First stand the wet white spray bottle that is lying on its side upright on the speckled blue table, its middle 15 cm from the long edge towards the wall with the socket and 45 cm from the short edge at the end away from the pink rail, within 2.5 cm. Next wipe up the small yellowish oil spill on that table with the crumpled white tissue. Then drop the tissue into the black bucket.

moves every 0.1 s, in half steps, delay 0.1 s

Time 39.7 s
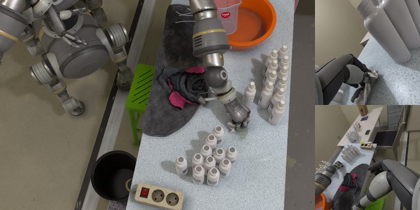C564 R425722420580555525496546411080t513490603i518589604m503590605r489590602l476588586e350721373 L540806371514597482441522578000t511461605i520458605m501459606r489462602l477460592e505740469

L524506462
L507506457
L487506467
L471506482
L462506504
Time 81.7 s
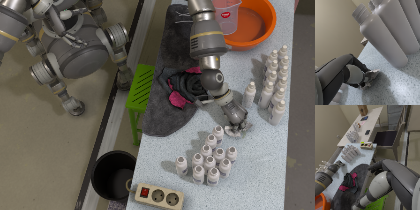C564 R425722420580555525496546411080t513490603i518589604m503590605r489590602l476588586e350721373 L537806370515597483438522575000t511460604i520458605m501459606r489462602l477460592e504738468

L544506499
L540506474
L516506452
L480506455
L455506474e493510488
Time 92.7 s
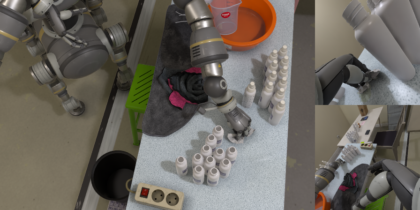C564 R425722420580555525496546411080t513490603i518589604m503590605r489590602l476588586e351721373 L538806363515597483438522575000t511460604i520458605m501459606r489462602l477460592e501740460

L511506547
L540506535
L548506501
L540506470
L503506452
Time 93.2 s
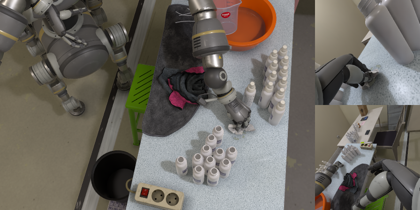C564 R425722420580555525496546411080t513490603i518589604m503590605r489590602l476588586e350721373 L541806370515597483438522575000t511460604i520458605m501459606r489462602l477460592e504738467

L471506456e483520468
L452506484e502516503
L452506517
L478506540
L509506548
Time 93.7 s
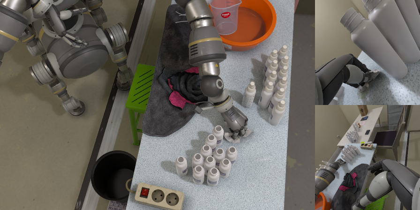C564 R425722420580555525496546411080t513490603i518589604m503590605r489590602l476588586e351721373 L535806365515597483438522575000t511460604i520458606m501459606r489462602l477460592e502741463

L539506531
L551506501
L534506469
L506506452
L472506461
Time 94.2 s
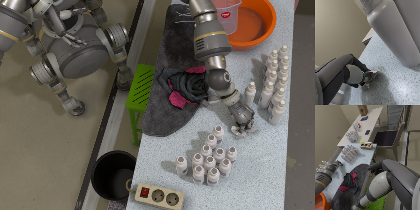C564 R425722420580555525496546411080t513490603i518589604m503590605r489590602l476588586e351721373 L543806368515597483438522575000t511460604i520458605m501459606r489462602l477460592e503741465

L449506483
L455506517
L476506544
L511506547
L540506532
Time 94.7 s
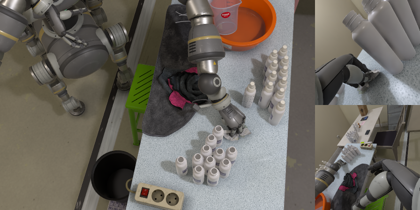C564 R425722420580555525496546411080t513490603i518589604m503590605r489590602l476588586e351721373 L535806366515597483438523575000t511460604i520458606m501459606r489462602l477460592e504739466

L549506498
L538506468
L502506453
L470506458
L452506484
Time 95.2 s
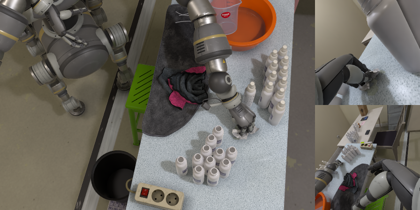C564 R425722420580555525496546411080t513490603i518589604m503590605r489590602l476588586e351721373 L543806366515597483438522575000t511460604i520458605m501459606r489462602l477460592e502740462

L450504513
L468494517
L490484507
L515476496
L532474493
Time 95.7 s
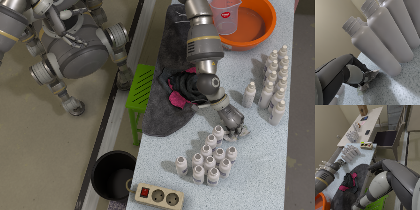C564 R425722420580555525496546411080t513490603i518589604m503590605r489590602l476588586e351721373 L534805366515597483438522575000t511460604i520458605m501459606r489462602l477460592e502738464

L545476490
L549482488
L543486490
L535488493
L519492495
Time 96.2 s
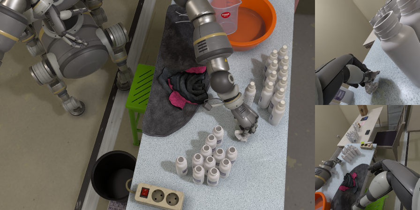C564 R425722420580555525496546411080t513490603i518589604m503590605r489590602l476588586e351721373 L545799363515598483438522575000t511460604i520458605m501459606r489462602l477460592e501738460

hold
hold
hold
hold
hold
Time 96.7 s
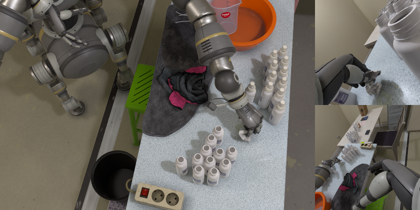C564 R425722420580555525496546411080t513490603i518589604m503590605r489590602l476588586e351721373 L547798363515598483438522575000t511460604i520458605m501459606r489462602l477460592e500739459

L492508506
L483516511
L475520514
L471520515
L472518516
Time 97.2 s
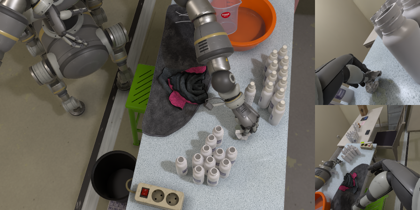C564 R425722420580555525496546411080t513490603i518589604m503590605r489590602l476588586e351721373 L545800364515597483438522575000t511460604i520458605m501459606r489462602l477460592e501738461

L478516517
L479516519
L482516519
L484512515
L490510513
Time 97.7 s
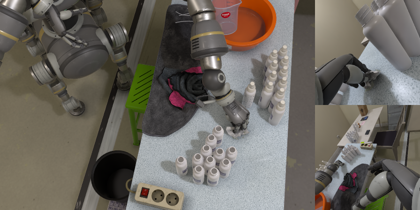C564 R425722420580555525496546411080t513490603i518589604m503590605r489590602l476588586e351721373 L538804369515597483438522575000t511460604i520458605m501459606r489462602l477460592e504737466

L508506507
L524504499
L526502485
L516502472
L500502470
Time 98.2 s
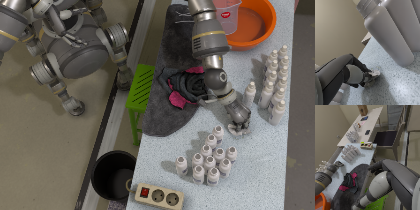C564 R425722420580555525496546411080t513490603i518589604m503590605r489590602l476588586e351721373 L540806370515597483438522575000t511460604i520458605m502459606r489462602l477460592e503738466

L482502476
L471502495e501504504
L471502515
L485502529
L500502533
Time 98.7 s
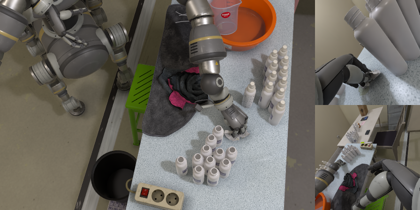C564 R425722420580555525496546411080t513490603i518589604m503590605r489590602l476588586e350721373 L536806367515597483438522576000t511460604i520458605m501459606r489462602l477460592e502739464

L519502521
L530502507
L529502485
L518502471
L498502468
